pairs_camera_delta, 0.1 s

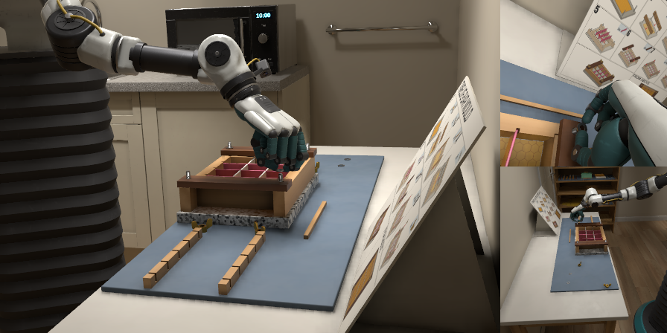R 52 12 1117, 4 97 24, 81 11 -57, 3, tips 17 33 107, 18 59 108, 6 44 67, -10 41 60, -21 40 55. Base. Camera 387, -4 -97 -24

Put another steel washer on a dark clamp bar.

position x=+0 y=+3 z=+2 grip=-3 thumb thumb_x=+0 thumb_y=+3 thumb_z=-2 index index_x=+0 index_y=-3 index_z=-2 middle middle_x=+0 middle_y=+0 middle_z=+0 ring ring_x=+0 ring_y=+0 ring_z=+0 little little_x=+0 little_y=+0 little_z=+0 | base forward=+0 left=+0 turn_left=+0.0
